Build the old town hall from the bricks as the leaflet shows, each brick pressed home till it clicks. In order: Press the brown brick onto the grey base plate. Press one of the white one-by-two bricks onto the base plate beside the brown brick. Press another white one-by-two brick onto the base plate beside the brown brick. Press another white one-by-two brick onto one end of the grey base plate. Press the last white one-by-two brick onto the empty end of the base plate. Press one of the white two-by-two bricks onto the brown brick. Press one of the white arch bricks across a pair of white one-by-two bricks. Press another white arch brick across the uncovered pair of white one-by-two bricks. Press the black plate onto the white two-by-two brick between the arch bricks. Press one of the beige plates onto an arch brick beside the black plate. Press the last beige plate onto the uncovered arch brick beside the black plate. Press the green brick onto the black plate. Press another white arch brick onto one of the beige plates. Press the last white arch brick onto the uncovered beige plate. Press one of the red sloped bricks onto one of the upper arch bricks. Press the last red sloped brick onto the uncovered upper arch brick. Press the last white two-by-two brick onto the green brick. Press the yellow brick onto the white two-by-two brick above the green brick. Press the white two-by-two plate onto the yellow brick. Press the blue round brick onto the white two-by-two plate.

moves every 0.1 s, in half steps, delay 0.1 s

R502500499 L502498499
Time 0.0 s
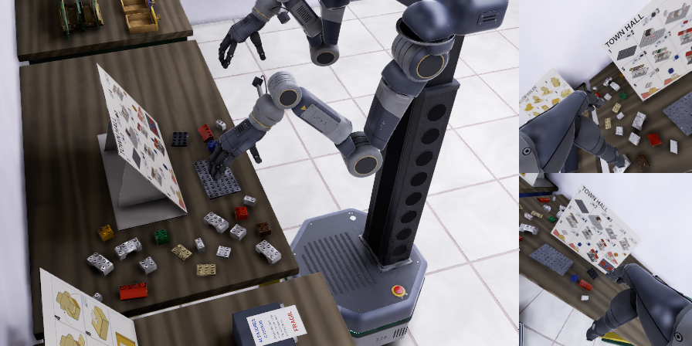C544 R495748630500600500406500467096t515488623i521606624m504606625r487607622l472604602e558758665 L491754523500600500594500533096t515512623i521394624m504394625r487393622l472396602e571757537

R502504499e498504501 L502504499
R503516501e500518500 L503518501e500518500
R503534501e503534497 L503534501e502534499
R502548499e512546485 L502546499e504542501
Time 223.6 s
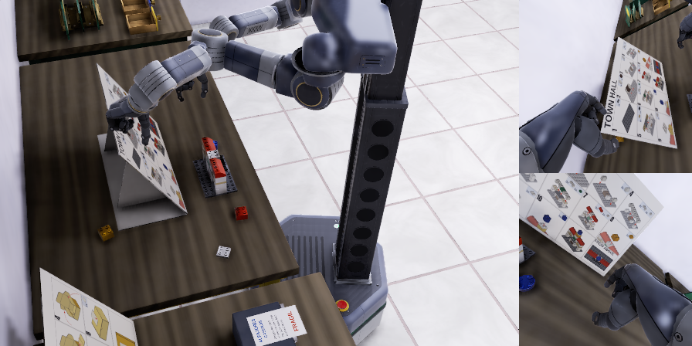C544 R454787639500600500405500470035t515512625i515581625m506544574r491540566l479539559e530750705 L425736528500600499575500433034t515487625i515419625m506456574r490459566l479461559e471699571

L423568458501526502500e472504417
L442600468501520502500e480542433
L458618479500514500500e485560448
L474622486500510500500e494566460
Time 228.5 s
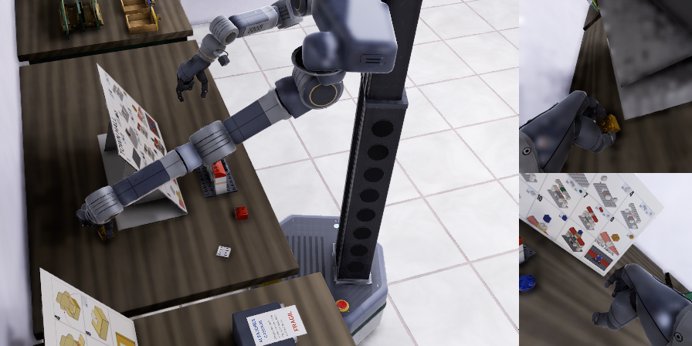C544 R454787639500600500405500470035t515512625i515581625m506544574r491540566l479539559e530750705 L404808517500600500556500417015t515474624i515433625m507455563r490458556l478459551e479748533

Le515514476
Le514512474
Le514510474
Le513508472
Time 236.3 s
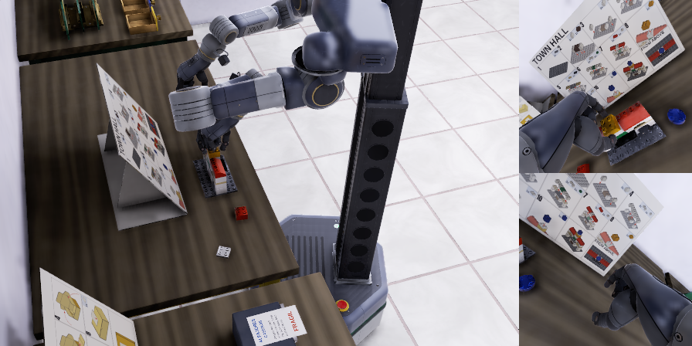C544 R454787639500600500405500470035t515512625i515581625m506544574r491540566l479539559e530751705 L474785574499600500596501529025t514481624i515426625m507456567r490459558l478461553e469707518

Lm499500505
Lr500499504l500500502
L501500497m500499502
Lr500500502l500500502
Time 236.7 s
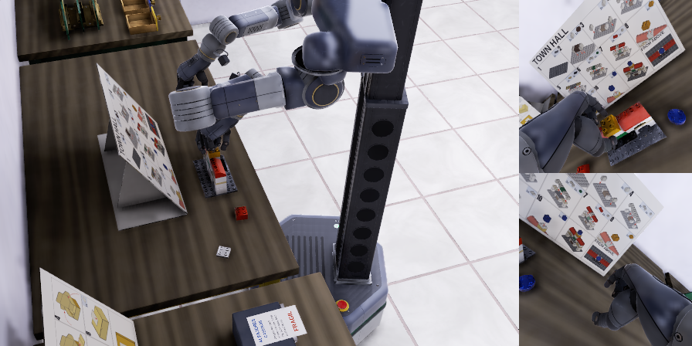C544 R454787639500600500405500470035t515512625i515581625m506544574r491540565l479539559e530751705 L474785574499600500596501529026t514482624i515425625m506457573r490459563l479461557e469707518

Lm500500501r500500502
Lr500501501l500500502
hold
Lt501501501i500498501
Lt500507502i499491502
Lt500518501i499481501l501500500
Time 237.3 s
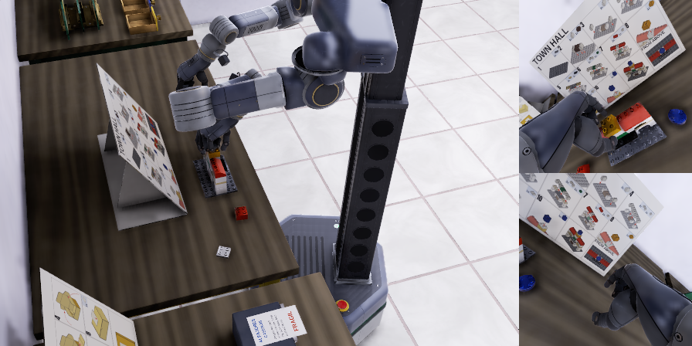C544 R454787639500600500405500470035t515512625i515581625m506544574r491540565l479539559e530751705 L474785574499600500596501529030t515484625i515421626m506457574r490460566l478461560e469707518

Lt500525499i500477499
Lt501523497i501479497
hold
hold
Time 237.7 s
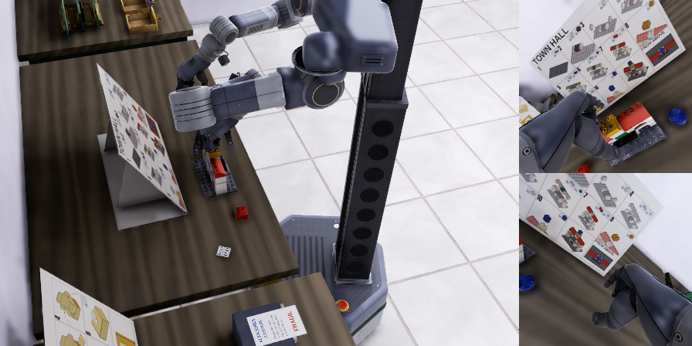C544 R454787639500600500405500470035t515512625i515581625m506544574r491540565l479539559e530751705 L474785574499600500596501529068t515510624i515396624m506457574r490460566l479461559e469707518

hold
hold
L502490499t500490501i500504501
L503478497500498500500t500485501i500512501
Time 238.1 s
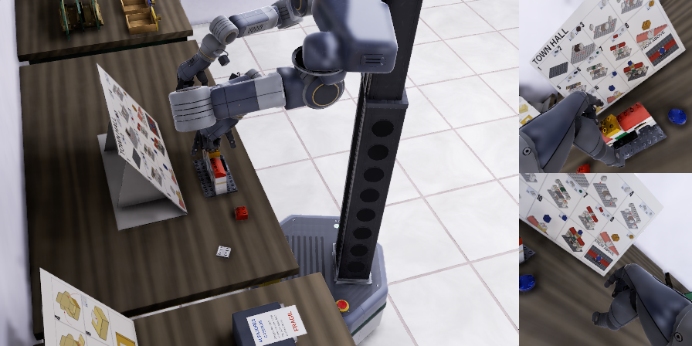C544 R454787639500600500405500470035t515512625i515581625m506544574r491540565l479539559e530751705 L474785574499600500596501529068t516510623i515397624m506457574r490460566l479461559e469706517

L505470477500490500500t500483497i500512501
L506472453502480499500t500486490i500509500e517478460
L512488421502468499500t500491490i500509490e529488439
L516504397500458500500t499498495i500510485e540496422
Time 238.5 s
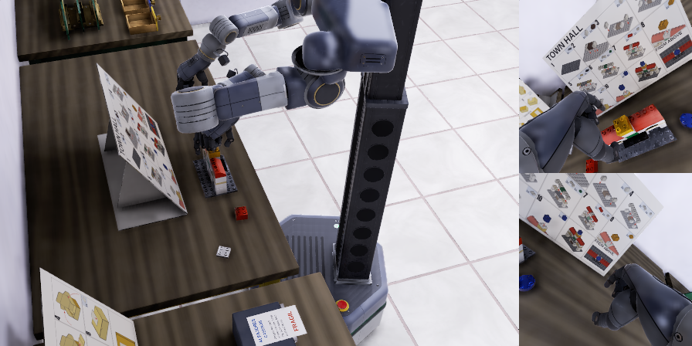C544 R454787639500600500405500470035t515512625i515581625m506544574r491540566l479539559e530750705 L475780564499600500590501543041t516490616i515412625m506457574r490460566l479461559e473703509

L517516383500452500500t500497494i500504492e553498411
L516522379500450500500i500502493e566496411
L518526379500450500500t500494495i500501502e575490413
L518526379499450498500t499499499i500502497e589492417
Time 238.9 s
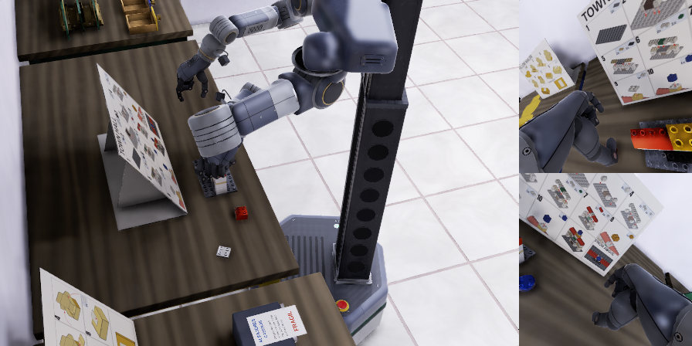C544 R454787639500600500405500470035t515512625i515581625m506544574r491540566l479539559e530750705 L479784538499600500568500573034t516487610i515419613m506457574r490460566l479461559e487702489

L516528379499448498500e609512414
L517532381500450500500t500502500i500500497e626532419
L518542390498454501500e626550438
L514552404498460501500e615562459
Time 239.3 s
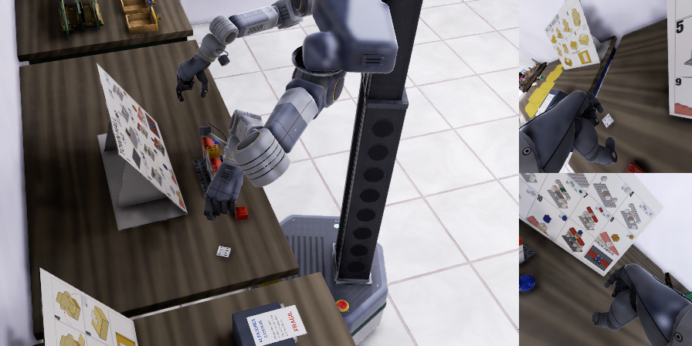C544 R454787639500600500405500470035t515512625i515581625m506544574r491540565l479539559e530750705 L482792513500600500537500593034t515487610i515419611m506457574r490460566l479461559e514707472

L512560432500470500500e582564481
L507558459500482500500e552560496
L502544482e529548502
L503526497498498501500e512532504
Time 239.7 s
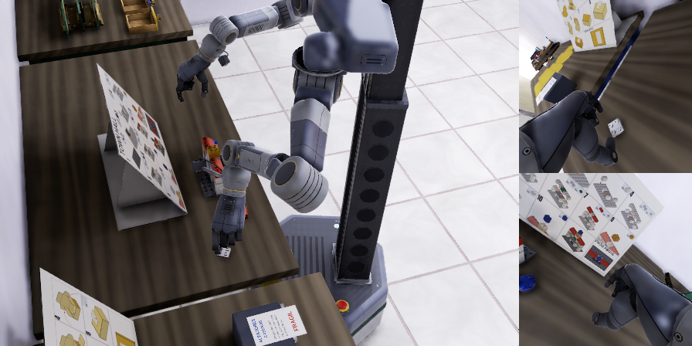C544 R454787639500600500405500470035t515512625i515581625m506544574r491540566l479539559e530751705 L483804502500600501522499597034t515487610i515419611m506457574r490460566l479461559e528720470

L503512501e503518503
Le501508502
hold
hold
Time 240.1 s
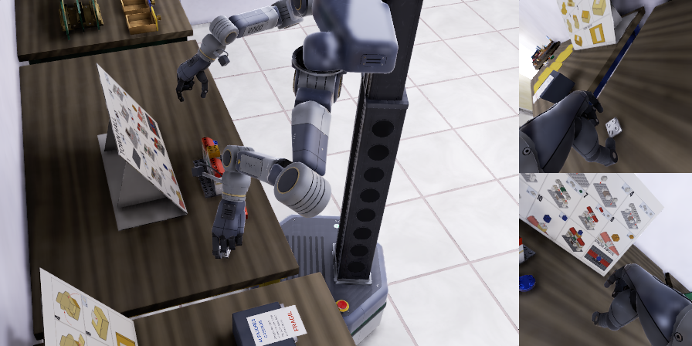C544 R454787639500600500405500470035t515512625i515581625m506544574r491540566l479539559e530751705 L483806502500600500522500598034t515487610i515419611m506457574r490460566l479461559e528722470

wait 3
L503498501
hold
hold
L503512501t501496496i501504496
L504526501i501505496
L504532501t501496497i501505497e511530507
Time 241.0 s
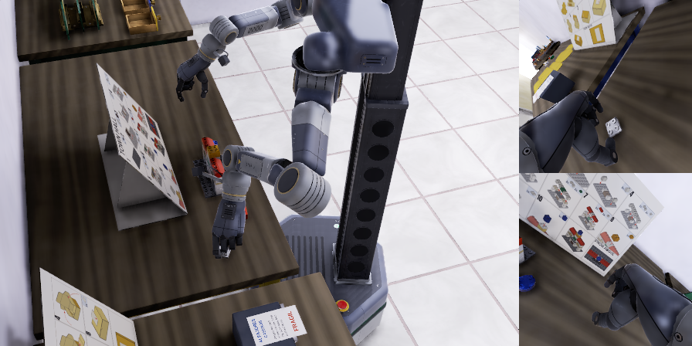C544 R454787639500600500405500470035t515512625i515581625m506544574r491540566l479539559e530751705 L484808502500600500522500598031t516485608i516421609m506457574r490460566l479461559e528724471

L504532499t500495499i500504499e522540509
L502524499t500495500i500505500
L500514500i500505500
L501506502i501505500
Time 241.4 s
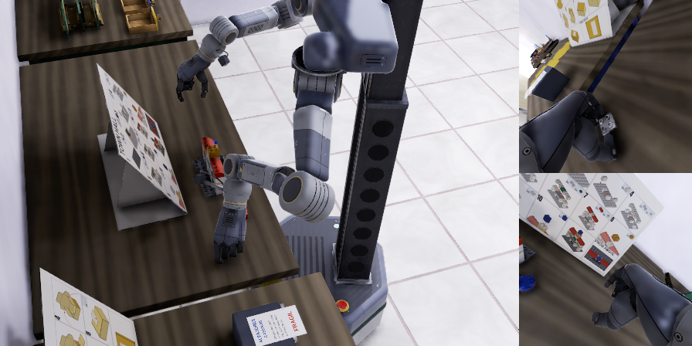C544 R454787639500600500405500470035t515512625i515581625m506544574r491540566l479539559e530750705 L484814502500600500522500598022t516479606i517427607m506457574r490460566l479461559e531730472

Lt501498500i501505500
Li501505500
Lt500497500i500504501
Lt500501500i499500500
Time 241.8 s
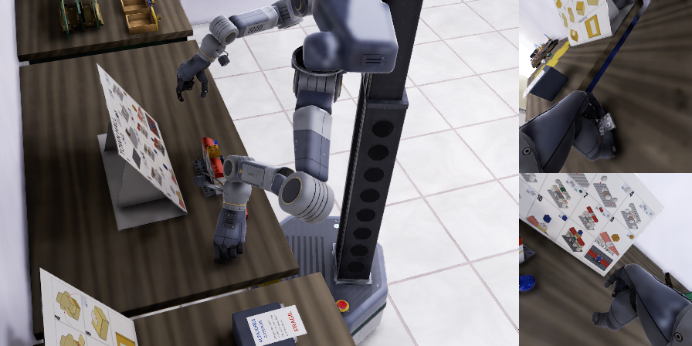C544 R454787639500600500405500470035t515512625i515581625m506544574r491540566l479539559e530750705 L484814502500600500522500598017t517477607i518433607m506457574r490460566l479461559e531730472

Lt500499499i500501499m500500499l500500499
Lt500496499i500504498m500500497r500500497l500500497
Lt500496499l501500497
Lt501495499i501505499m500500497r500500497
Lm500500497r500500497l501499498
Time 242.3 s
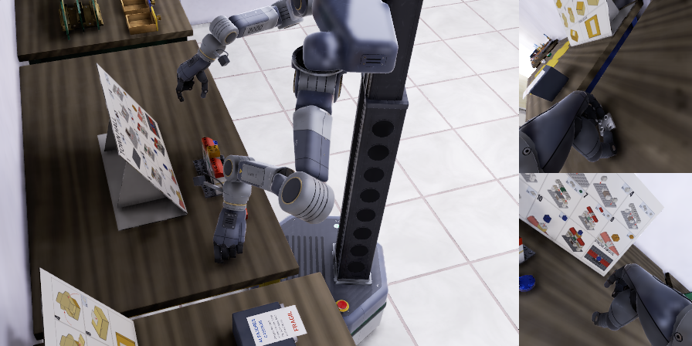C544 R454787639500600500405500470035t515512625i515581625m506544574r491540566l479539559e530750705 L484814502500600500522500598016t517476606i517433607m506457571r490460563l479461557e531730472

L502498499t500496499m500500497l500500498
L502490499m500500497r500500497l500500498
L501478502m500500497r500500497l500500498
L500456511500504500500
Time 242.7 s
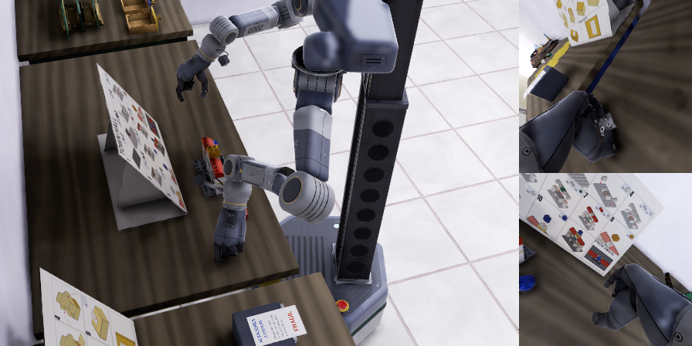C544 R454787639500600500405500470035t515512625i515581625m506544574r491540566l479539559e530750705 L484813502500600500522500597016t517475607i518433608m506457568r490460560l479461554e531729472

L500440523500510500500m500500497r500499497l500499498
L496432553500522500500e470480498
L491434582500532500500e441492508
L485442601500542500500m500499498r499499499l500499499e420504520
